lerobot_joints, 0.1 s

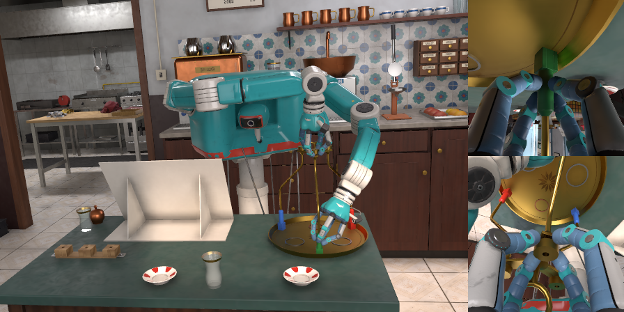R joints 93 21 -70 68 -74 93 34, 457 15 295, -21 12 -97, -83 -54 11, 21, tips 0 -17 122, 18 0 123, 0 17 123, -17 0 122. L joints 71 18 -90 52 -57 40 73, 533 -23 53, 2 -61 -79, 68 59 -44, 11, tips 0 12 123, 15 0 123, 0 -12 124, -12 0 122. Torso joints 483. Base. Camera 1558 -651 575, -91 34 -22, 36 93 -7
{"right_j1.pos": 93.2, "right_j2.pos": 20.7, "right_j3.pos": -69.7, "right_j4.pos": 67.8, "right_j5.pos": -74.3, "right_j6.pos": 92.6, "right_j7.pos": 34.1, "right_grip.pos": 16, "right_thumb_x.pos": 0.0, "right_thumb_y.pos": -17.1, "right_thumb_z.pos": 122.1, "right_index_x.pos": 18.0, "right_index_y.pos": 0.0, "right_index_z.pos": 122.8, "right_middle_x.pos": 0.0, "right_middle_y.pos": 17.0, "right_middle_z.pos": 122.6, "right_ring_x.pos": -16.8, "right_ring_y.pos": 0.0, "right_ring_z.pos": 122.3, "left_j1.pos": 71.3, "left_j2.pos": 18.2, "left_j3.pos": -89.7, "left_j4.pos": 52.0, "left_j5.pos": -57.1, "left_j6.pos": 39.7, "left_j7.pos": 72.8, "left_grip.pos": 9, "left_thumb_x.pos": 0.0, "left_thumb_y.pos": 12.5, "left_thumb_z.pos": 122.9, "left_index_x.pos": 14.9, "left_index_y.pos": 0.0, "left_index_z.pos": 123.2, "left_middle_x.pos": 0.0, "left_middle_y.pos": -12.1, "left_middle_z.pos": 123.8, "left_ring_x.pos": -11.8, "left_ring_y.pos": 0.0, "left_ring_z.pos": 122.5, "t1.pos": 482.8, "forward.pos": 0.0, "left.pos": 0.0, "turn_left.pos": 0.0}

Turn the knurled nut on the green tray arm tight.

{"right_j1.pos": 94.3, "right_j2.pos": 21.1, "right_j3.pos": -71.7, "right_j4.pos": 67.6, "right_j5.pos": -72.7, "right_j6.pos": 91.2, "right_j7.pos": 58.2, "right_grip.pos": 5, "right_thumb_x.pos": 0.0, "right_thumb_y.pos": -11.3, "right_thumb_z.pos": 119.8, "right_index_x.pos": 7.7, "right_index_y.pos": 0.0, "right_index_z.pos": 118.5, "right_middle_x.pos": 0.0, "right_middle_y.pos": 7.7, "right_middle_z.pos": 118.3, "right_ring_x.pos": -8.0, "right_ring_y.pos": 0.0, "right_ring_z.pos": 118.4, "left_j1.pos": 70.5, "left_j2.pos": 17.7, "left_j3.pos": -89.3, "left_j4.pos": 51.2, "left_j5.pos": -57.0, "left_j6.pos": 39.4, "left_j7.pos": 71.5, "left_grip.pos": 0, "left_thumb_x.pos": 2.0, "left_thumb_y.pos": -8.6, "left_thumb_z.pos": 110.6, "left_index_x.pos": -19.1, "left_index_y.pos": -1.0, "left_index_z.pos": 98.2, "left_middle_x.pos": 6.0, "left_middle_y.pos": 22.9, "left_middle_z.pos": 94.8, "left_ring_x.pos": 17.2, "left_ring_y.pos": -1.0, "left_ring_z.pos": 98.5, "t1.pos": 482.6, "forward.pos": 0.1, "left.pos": 0.0, "turn_left.pos": 0.0}
